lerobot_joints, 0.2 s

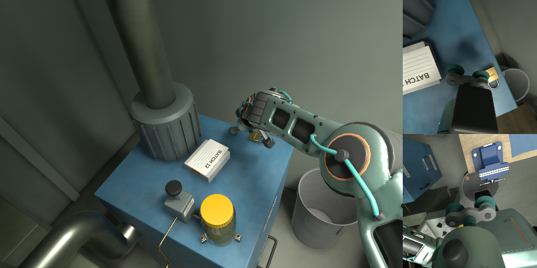R joints 157 -7 70 81 74 -70 -4, 383 63 1321, 0 0 -100, 0 -100 0, 40. L joints 100 27 -38 46 -19 -24 35, 634 723 929, 28 42 -86, 76 -65 -7, 40. Torso joints 715. Camera 125 501 1537, 54 40 -74, 48 -87 -12
{"right_j1.pos": 157.0, "right_j2.pos": -7.2, "right_j3.pos": 70.2, "right_j4.pos": 81.0, "right_j5.pos": 73.9, "right_j6.pos": -70.0, "right_j7.pos": -3.8, "right_grip.pos": 100, "left_j1.pos": 100.3, "left_j2.pos": 27.3, "left_j3.pos": -37.9, "left_j4.pos": 45.9, "left_j5.pos": -19.1, "left_j6.pos": -24.5, "left_j7.pos": 35.4, "left_grip.pos": 100, "t1.pos": 714.7}

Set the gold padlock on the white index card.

{"right_j1.pos": 157.0, "right_j2.pos": -7.2, "right_j3.pos": 70.3, "right_j4.pos": 81.0, "right_j5.pos": 73.9, "right_j6.pos": -70.0, "right_j7.pos": -3.8, "right_grip.pos": 100, "left_j1.pos": 98.4, "left_j2.pos": 23.6, "left_j3.pos": -40.8, "left_j4.pos": 46.5, "left_j5.pos": -17.8, "left_j6.pos": -19.8, "left_j7.pos": 31.5, "left_grip.pos": 100, "t1.pos": 714.8}
